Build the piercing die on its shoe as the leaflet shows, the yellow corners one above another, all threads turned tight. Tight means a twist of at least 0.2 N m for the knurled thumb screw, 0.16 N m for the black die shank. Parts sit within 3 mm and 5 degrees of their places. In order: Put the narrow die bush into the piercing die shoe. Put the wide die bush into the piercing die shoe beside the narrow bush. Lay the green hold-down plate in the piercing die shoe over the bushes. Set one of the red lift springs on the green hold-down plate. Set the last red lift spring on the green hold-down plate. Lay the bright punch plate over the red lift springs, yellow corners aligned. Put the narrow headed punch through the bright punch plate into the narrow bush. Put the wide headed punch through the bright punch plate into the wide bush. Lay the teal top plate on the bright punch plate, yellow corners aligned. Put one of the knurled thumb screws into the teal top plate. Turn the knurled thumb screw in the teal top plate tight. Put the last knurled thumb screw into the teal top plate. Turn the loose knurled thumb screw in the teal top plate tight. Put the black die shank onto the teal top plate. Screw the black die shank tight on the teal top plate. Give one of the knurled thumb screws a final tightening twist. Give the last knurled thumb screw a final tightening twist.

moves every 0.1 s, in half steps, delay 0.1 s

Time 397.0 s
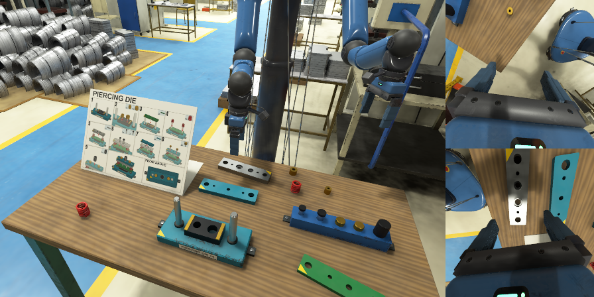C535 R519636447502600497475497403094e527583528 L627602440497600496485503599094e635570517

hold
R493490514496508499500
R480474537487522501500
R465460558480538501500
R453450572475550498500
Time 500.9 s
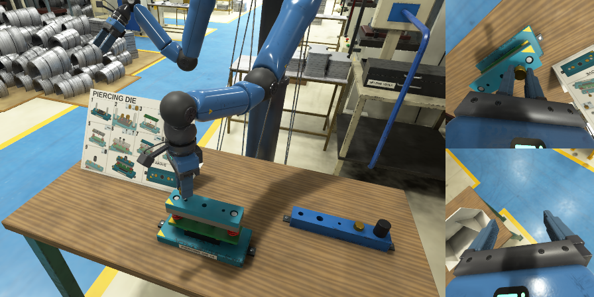C535 R374578539442569457440500580094e464593555 L481622374500600500454500589024e532573435

hold
L502502501
L503506499
L503508499
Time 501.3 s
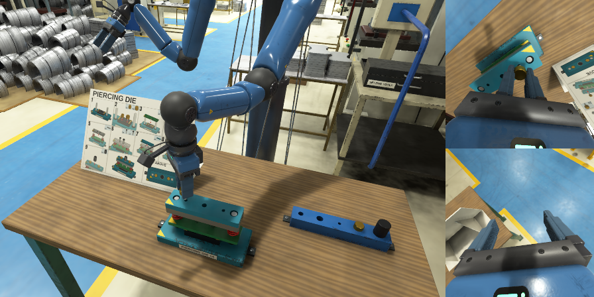C535 R374578539442569457440500580094e464593555 L481623374500600500454500589024e532573435

L503508499
L500508500
L500510500
L500510500
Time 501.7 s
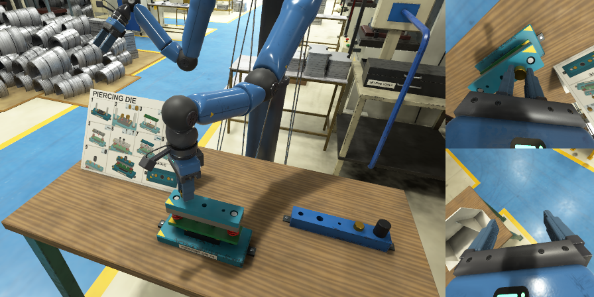C535 R374578539442569457440500580094e464593555 L482625373500600500454500589024e532573435

L500510500
L500510500
L500508500
L500506500
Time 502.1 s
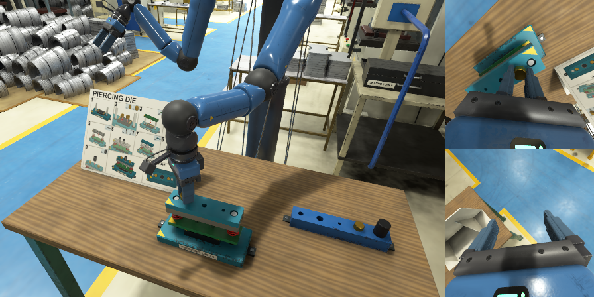C535 R374578539442569457440500580094e464593555 L482628373500600500454500589024e532574435

hold
hold
hold
L500504500501550498500
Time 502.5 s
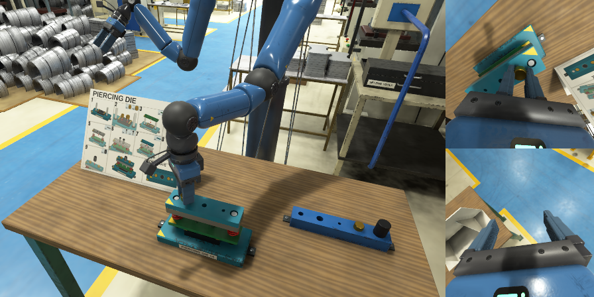C535 R374578540442569457440500580094e464593555 L482628373500600500454500589024e532573435

L500504500501600498500
L500504500500614500500
L500504500500616500500
L500504500501618498500
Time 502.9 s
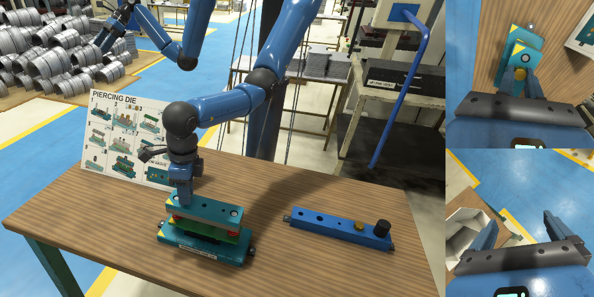C535 R374578539442569457440500580094e464593555 L482628373500600500533500594024e532573435

L500504500501618498500
L500504500502618501500
L500504500503618499500
L499504502501618498500
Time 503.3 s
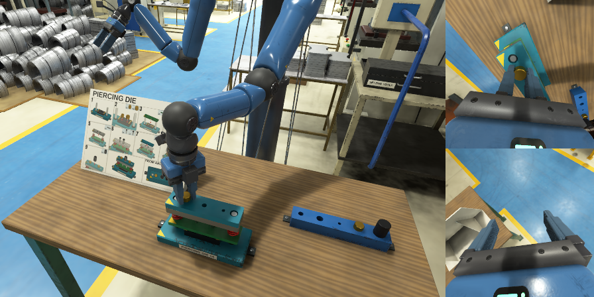C535 R374578540442569457440500580094e464593555 L481628373500600500594500533024e532573435

L499504502500616500500
L499504502501618498500
L499504502501618498500
L499504502501616498500
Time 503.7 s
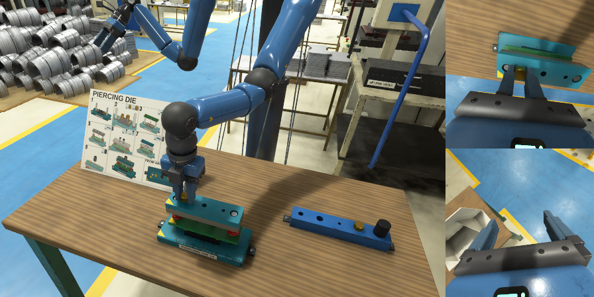C535 R374577539442569457440500580094e464593555 L481628373500600500585500447024e532573435

L499504502501618498500
L499504502501618498500
L501504503501618498500
L501504503500618500500
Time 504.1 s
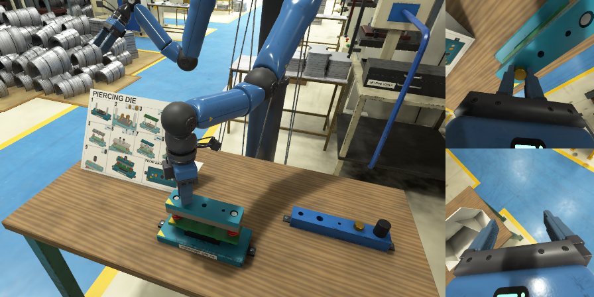C535 R374577540442569457440500580094e464593555 L481628373500600500513500401024e532573435

L501504503501618498500
L501504503501618498500
L501504503500618500500
L502504501500616500500
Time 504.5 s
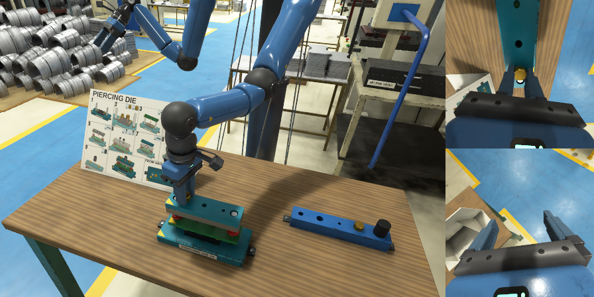C535 R374578540442569457440500580094e464593555 L481628373500600499430500428024e532573435

L502504501501616498500
L502504501501618498500
L502504501503610499511
L502504501501568498500
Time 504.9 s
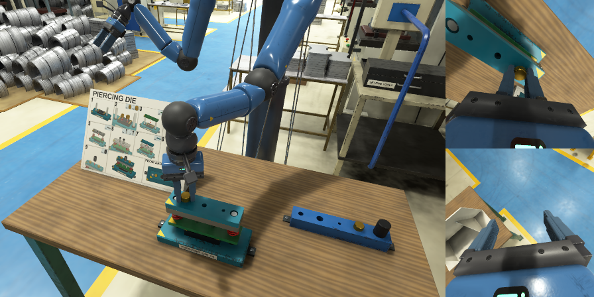C535 R374578540442569457440500580094e464593555 L481628374500600500400500506024e532573435

L502504501500524500500
hold
L500500500501492498500
L499500502501452498500
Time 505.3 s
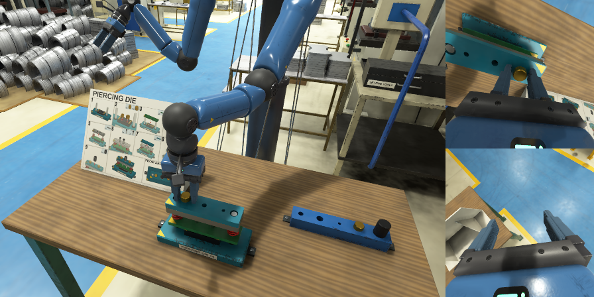C535 R374578539442569457440500580094e464593555 L481629374500600500401500514035e532573435

L499498502500410500500
L500498500500394500500
L500500500498390499500
L498500499498388499500
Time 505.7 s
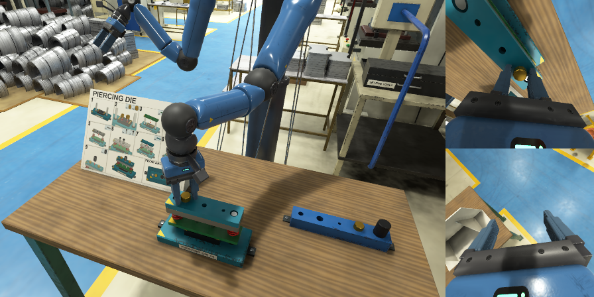C535 R374578539442569457440500580094e464593555 L481628374501600500418501442035e532573435

L498500499500388500500
L501498498500388500500
L501498498500388500500
L500500500498388499500
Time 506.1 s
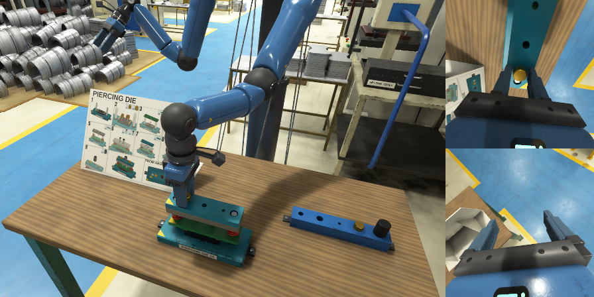C535 R374578539442569457440500580094e464593555 L481628373500600500491500400035e532573435

L500500500498388499500
L500500500500390500500
L501500498500390500500
L501500498500388500500
